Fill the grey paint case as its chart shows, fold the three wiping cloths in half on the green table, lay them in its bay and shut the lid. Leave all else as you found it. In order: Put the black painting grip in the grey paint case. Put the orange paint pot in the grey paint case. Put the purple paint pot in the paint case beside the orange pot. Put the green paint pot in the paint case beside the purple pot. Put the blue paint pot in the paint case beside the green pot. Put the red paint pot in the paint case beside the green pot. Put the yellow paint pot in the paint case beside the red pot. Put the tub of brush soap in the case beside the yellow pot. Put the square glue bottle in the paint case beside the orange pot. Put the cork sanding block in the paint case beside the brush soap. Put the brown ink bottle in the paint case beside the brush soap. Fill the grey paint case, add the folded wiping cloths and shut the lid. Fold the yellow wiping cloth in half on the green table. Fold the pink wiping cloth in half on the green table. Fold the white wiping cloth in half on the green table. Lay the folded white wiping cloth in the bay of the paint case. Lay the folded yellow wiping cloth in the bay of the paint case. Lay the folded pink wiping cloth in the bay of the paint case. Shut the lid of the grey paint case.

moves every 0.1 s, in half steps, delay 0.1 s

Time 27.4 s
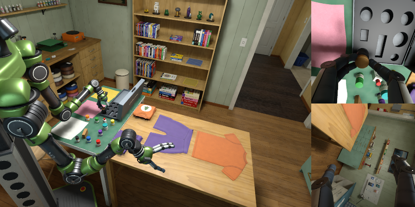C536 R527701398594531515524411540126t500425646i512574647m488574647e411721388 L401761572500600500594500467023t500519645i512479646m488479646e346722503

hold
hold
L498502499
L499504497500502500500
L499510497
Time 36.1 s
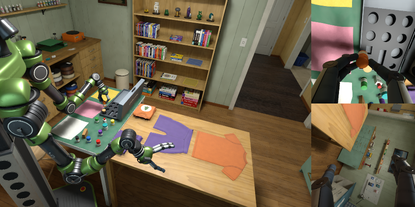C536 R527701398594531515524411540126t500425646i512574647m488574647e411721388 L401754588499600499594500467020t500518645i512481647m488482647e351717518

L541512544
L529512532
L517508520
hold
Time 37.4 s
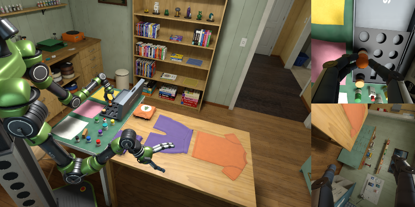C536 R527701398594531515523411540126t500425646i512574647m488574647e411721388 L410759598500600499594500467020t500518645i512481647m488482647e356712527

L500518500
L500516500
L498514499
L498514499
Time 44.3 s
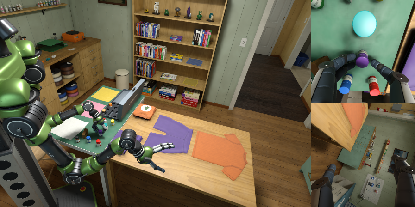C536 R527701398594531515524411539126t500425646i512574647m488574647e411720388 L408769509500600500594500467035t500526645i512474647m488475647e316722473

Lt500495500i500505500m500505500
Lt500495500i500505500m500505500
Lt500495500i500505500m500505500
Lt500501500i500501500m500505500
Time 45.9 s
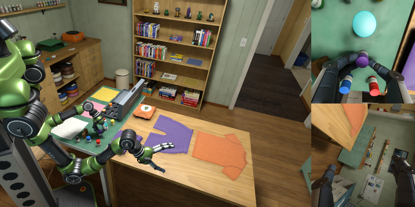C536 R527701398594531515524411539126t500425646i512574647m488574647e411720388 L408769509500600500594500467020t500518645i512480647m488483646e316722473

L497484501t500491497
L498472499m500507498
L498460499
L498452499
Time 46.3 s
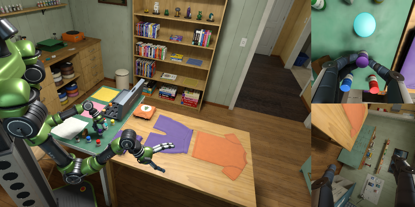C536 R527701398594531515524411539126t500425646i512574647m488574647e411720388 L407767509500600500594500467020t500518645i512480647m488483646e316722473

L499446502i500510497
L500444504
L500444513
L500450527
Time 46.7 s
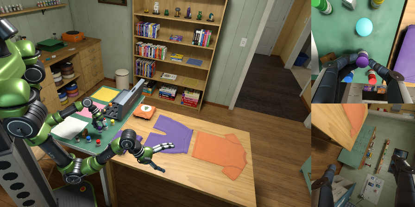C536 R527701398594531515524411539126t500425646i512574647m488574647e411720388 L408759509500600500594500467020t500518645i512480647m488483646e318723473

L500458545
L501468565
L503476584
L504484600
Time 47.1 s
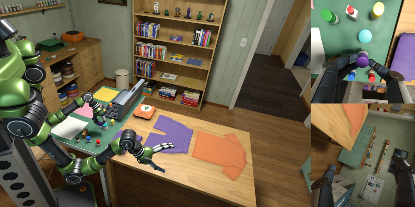C536 R527701398594531515524411539126t500425646i512574647m488574647e411720388 L408752516500600500594500467020t500518645i512480647m488483646e323724475

L505492612
L505496618
L506498621
L505498622
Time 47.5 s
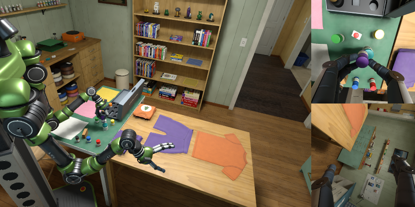C536 R527701398594531515524411539126t500425646i512574647m488574647e411720388 L409751533500600499594500467020t500518645i512480647m488483646e333725481

L505498622
L505498622
L505498622
L506498621
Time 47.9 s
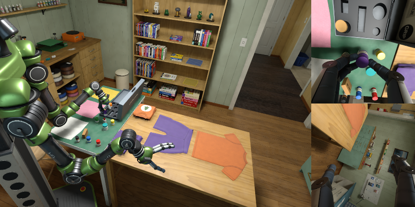C536 R527701398594531515524411539126t500425646i512574647m488574647e411721388 L410751551500600499594500467020t500518645i512480647m488483646e342724492

L506496621
L506496621
L506496621
L506498621
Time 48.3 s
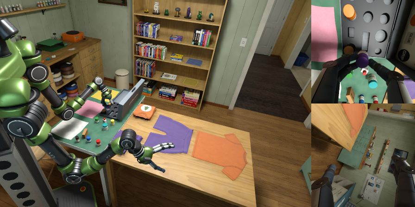C536 R527701398594531515523411539126t500425646i512574647m488574647e411721388 L412751570500600499594500467020t500518645i512480647m488483646e350721505

L506498621
L506498621
L506498619
L505500614
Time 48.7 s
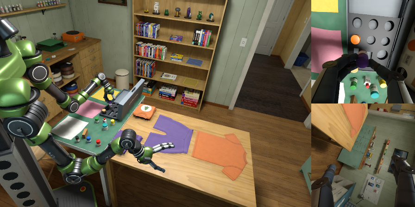C536 R527701398594531515523411540126t500425646i512574647m488574647e411721388 L413751586500600499594500467020t500518645i512480647m488483646e355716519

L505504603
L503510589
L503518571
L502522550
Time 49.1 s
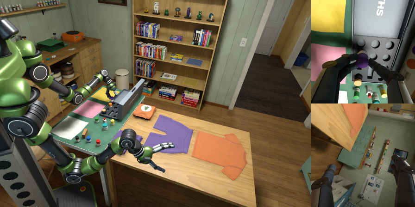C536 R527701399594531515523411540126t500425646i512574647m488574647e411721388 L414753605500600499594500467020t500518645i512480647m488483646e359708532

L500522531
L499518515
L499510506
hold
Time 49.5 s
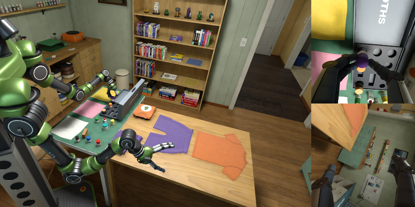C536 R527701399594531515523411540126t500425646i512574647m488574647e411721388 L414756610500600499594500467020t500518645i512480647m488483646e361703538

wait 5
L500498496
hold
hold
hold
hold
L499502497
L496506498
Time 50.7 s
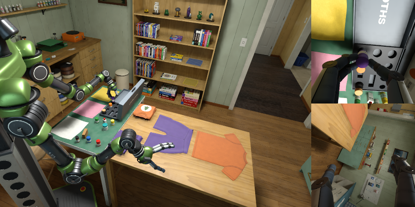C536 R527701398594531515523411540126t500425646i512574647m488574647e411721388 L414757610500600500594500467020t500518645i512480647m488483646e361703538

L496512498
L496516498
L497518496
L497520496
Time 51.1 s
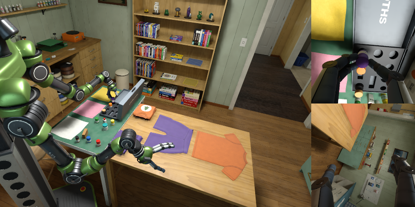C536 R527701398594531515523411540126t500425646i512574647m488574647e411721388 L414759610500600500594500467020t500518645i512480647m488483646e361703538

L497518496
L497518496
L498516499
L498514499
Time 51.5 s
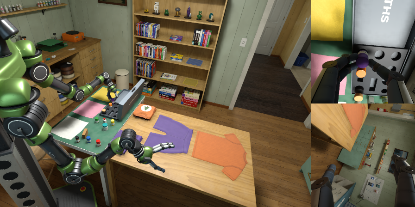C536 R527701398594531515523411540126t500425646i512574647m488574647e411721388 L414762610500600500594500467020t500518645i512480647m488483646e361704538

L498514499
L499514497
L499514497
L499514497
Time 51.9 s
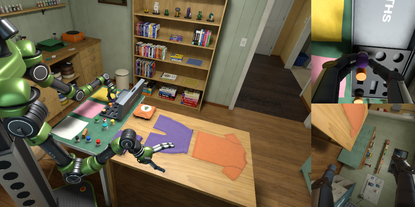C536 R527701398594531515523411540126t500425646i512574647m488574647e411721388 L414765610500600500594500467020t500518645i512480647m488483646e361704538

L499514497
L499512497
hold
hold
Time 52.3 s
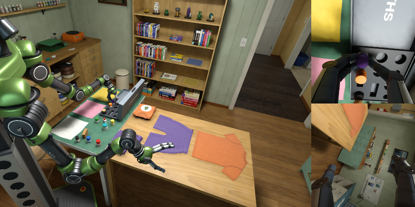C536 R527701398594531515523411540126t500425646i512574647m488574647e411721388 L414767610500600500594500467020t500518645i512480647m488483646e361703538

hold
L498500499t500493498i500508497m500506498
Lt500498499i500503499m500502499
Lt500501500i500499500m500499500
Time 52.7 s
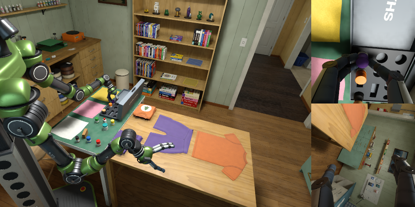C536 R527701398594531515523411540126t500425646i512574647m488574647e411721388 L414767610500600500594500467020t500519645i512480647m488483646e361703538

Lt500502500i500498500m500498500
Lt500503500i500496500m500496500
Lt500504500i500495500m500495500
L499498497t500508500i500493500m500491500
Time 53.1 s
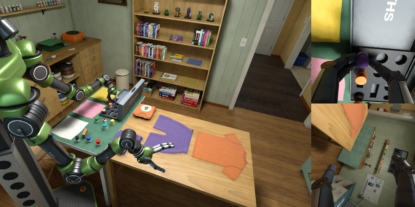C536 R527701398594531515523411540126t500425646i512574647m488574647e411721388 L414768610500600500594500467025t500521645i512478647m488481646e361703538

Lt500506500i500495500
Lt500504500
hold
hold
hold
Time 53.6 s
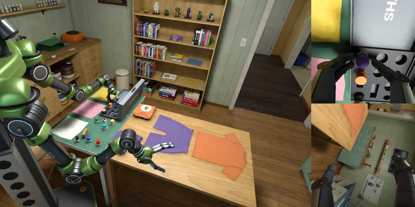C536 R527701398594531515523411540126t500425646i512574647m488574647e411721388 L414768610500600500594500467040t500529645i512472647m488472646e361703538

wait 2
L499488497t500501500i500499500m500499500
L499478497
L498466495t500501500
L495458491
L492456480
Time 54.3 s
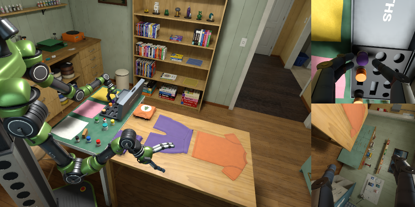C536 R527701398594531515523411540126t500425646i512574647m488574647e411721388 L414765610500600500594500467042t500530645i512471647m488471646e361704538

L488458465
L480466446
L475472428
L468482411
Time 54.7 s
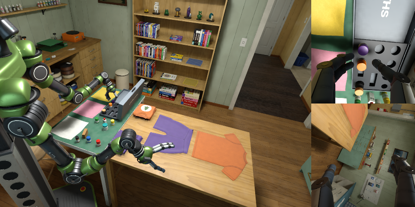C536 R527701398594531515523411540126t500425646i512574647m488574647e411721388 L412759605500600500594500467042t500530645i512471647m488471646e359707534

L464488400
L461494394
L461496389
L459498389
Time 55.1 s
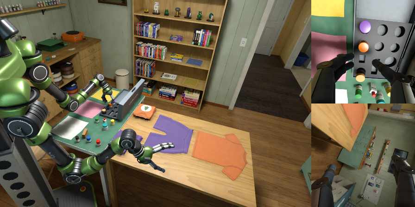C536 R527701398594531515523411540126t500425646i512574647m488574647e411721388 L407757590500600500594500467042t500530645i512471647m488471646e354715521

L460498387
L459500389
L460500387
L459500389
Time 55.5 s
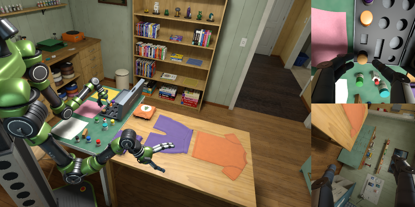C536 R527701398594531515524411540126t500425646i512574647m488574647e411721388 L402757575500600500594500467042t500530645i512471647m488471646e347721506

L460500391
L461504397
L465508407
L472516422
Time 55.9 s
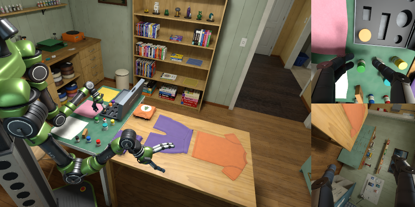C536 R527701398594531515524411539126t500425646i512574647m488574647e411721388 L395757557500600500594500467042t500530645i512471647m488471646e340724491

L477522438
L484530456
L488534470
L493538483
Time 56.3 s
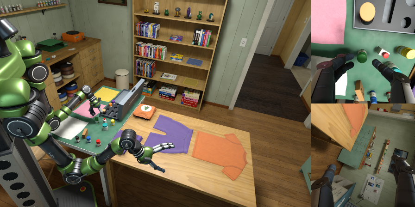C536 R527701398594531515524411539126t500425646i512574647m488574647e411720388 L392760548500600500594500467042t500530645i512471647m488471646e334725481

L495536491
L497534496
L498528499
L498520499
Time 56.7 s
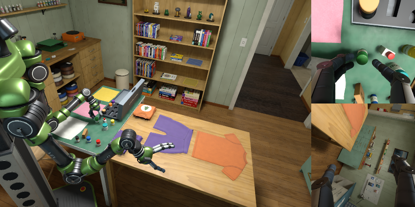C536 R527701398594531515524411539126t500425646i512574647m488574647e411720388 L391766546500600500594500467042t500530645i512471647m488471646e332725478

hold
hold
hold
hold
hold
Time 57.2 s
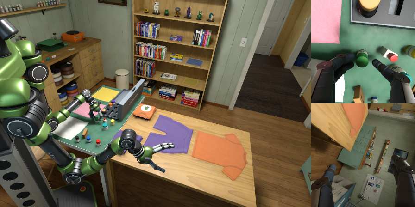C536 R527701398594531515524411539126t500425646i512574647m488574647e411720388 L391768546500600500594500467042t500530645i512471647m488471646e332725478

hold
L497498501
hold
L498500504
L499500502
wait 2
Lt500496500i500504500m500504500
Lt500495500i500505500
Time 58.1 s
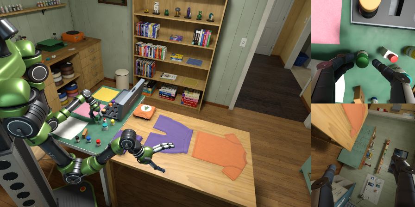C536 R527701398594531515524411539126t500425646i512574647m488574647e411720388 L391769546500600500594500467042t500530645i512471647m488471646e332725478

Lt500495500i500505500m500504500
Lt500495500i500505500m500504500
Lt500495500i500505500m500504500
Lt500495500i500505500m500504500
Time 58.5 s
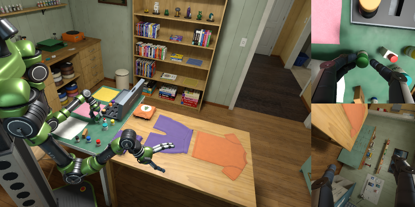C536 R527701398594531515524411539126t500425646i512574647m488574647e411720388 L391769546500600500594500467031t500524645i512476647m488476646e332725478

Lt500495500i500505500m500504500
Lt500495500i500505500m500504500
Lt500501500i500500499m500504501
Li500500499m500501500
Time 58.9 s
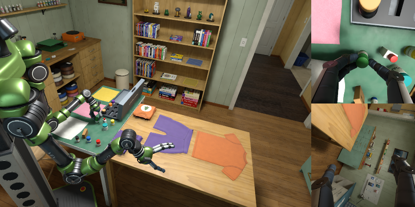C536 R527701398594531515524411539126t500425646i512574647m488574647e411720388 L391769546500600500594500467022t500519646i512480647m488481646e332725478

Lt500494498i500505498m500502499
Lt500489497i500508498m500504498
hold
Lt500492497m500505498
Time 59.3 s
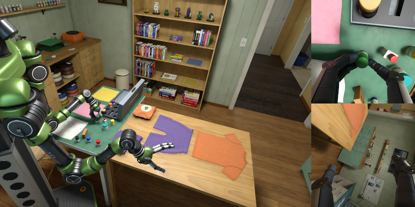C536 R527701398594531515524411539126t500425646i512574647m488574647e411720388 L391769546500600500594500467021t500518645i512480647m488481646e332725478

Li500508498
hold
Lt500493498
hold
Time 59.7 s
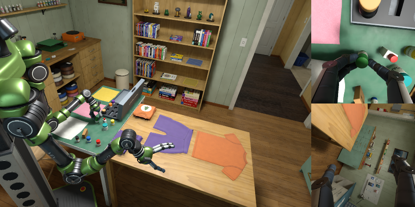C536 R527701398594531515524411539126t500425646i512574647m488574647e411720388 L391769546500600500594500467020t500518645i512480647m488481646e332725478

hold
L498490499
L498478499
L498466499
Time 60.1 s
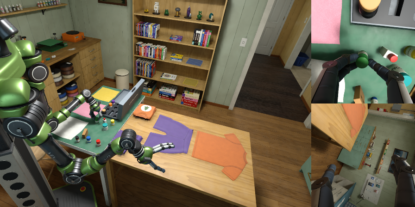C536 R527701398594531515524411539126t500425646i512574647m488574647e411720388 L391768546500600500594500467020t500518645i512481647m488481646e332725478

L498456499
L498450499
L497446501
L502446505
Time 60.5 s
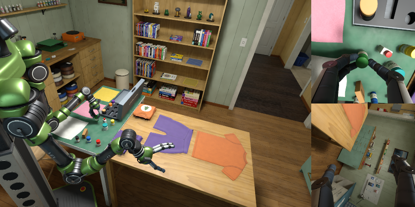C536 R527701398594531515524411539126t500425646i512574647m488574647e411720388 L391763546500600500594500467020t500518645i512481647m488481646e333725479

L505448512
L514454527
L524462543
L534472559
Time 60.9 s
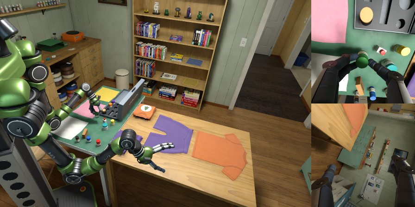C536 R527701398594531515523411539126t500425646i512574647m488574647e411720388 L392754549500600500594500467020t500518645i512481647m488481646e335725482

L544480575
L552486585
L555492593
L557496597
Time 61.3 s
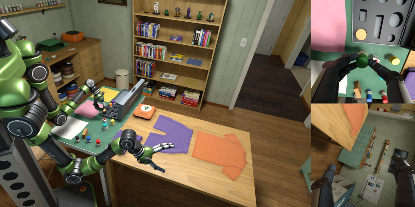C536 R527701398594531515524411539126t500425646i512574647m488574647e411720388 L398751558500600500594500467020t500518645i512481647m488481646e341724493

L558496600
L558496600t500491497i500509498m500506498
L560496601t500490497m500507498
L558498600t500489496i500510497
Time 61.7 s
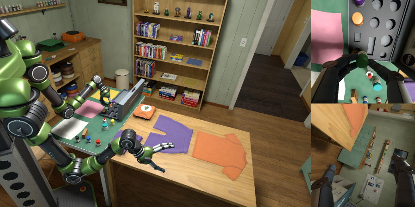C536 R527701398594531515524411540126t500425646i512574647m488574647e411721388 L408751575499600499594500467020t500518645i512481647m488481646e349721508

L558498600m500508498
L557498597
L556498594
L552502585503500499500
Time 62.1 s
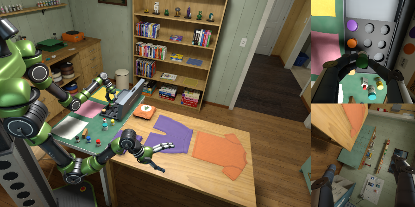C536 R527701398594531515523411540126t500425646i512574647m488574647e411721388 L417751591499600499594500467020t500518645i512481647m488481646e358714522

L546508578
L536514562
L528520547
L518522531
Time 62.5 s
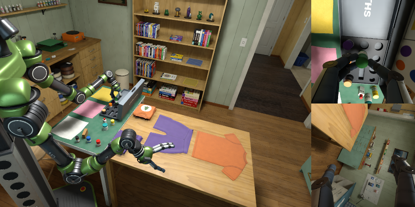C536 R527701398594531515523411540126t500425646i512574647m488574647e411721388 L425753602499600500594500467020t500518645i512481647m488481646e364706533

L511520519
L505514509t500491497m500507497
Lt500493498i500508498m500505498
hold
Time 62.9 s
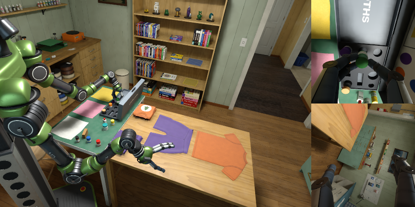C536 R527701398594531515523411540126t500425646i512574647m488574647e411721388 L427756606500600500594500467020t500518645i512481647m488481646e366702537

Lt500493498
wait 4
L499496497
hold
hold
L499502497
L499506497
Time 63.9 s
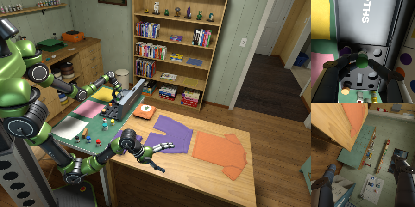C536 R527701398594531515523411540126t500425646i512574647m488574647e411721388 L427756606500600500594500467020t500518645i512481647m488481646e366702537

L499512497
L499516497
L499518497
L499520497
